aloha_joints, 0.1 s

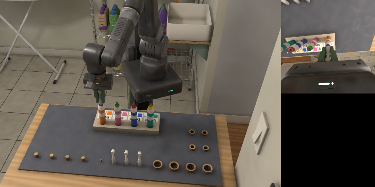R joints 44 26 95 0 59 -18, 322 -341 175, 0 0 -100, -43 -90 0, 14. Torso joints 505. Base. Camera 1273 -495 1026, -72 25 -65, 33 94 0
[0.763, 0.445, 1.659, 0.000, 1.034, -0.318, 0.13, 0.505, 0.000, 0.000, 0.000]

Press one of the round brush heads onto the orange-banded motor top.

[0.763, 0.460, 1.673, 0.002, 1.009, -0.319, 0.00, 0.504, 0.000, 0.000, 0.000]
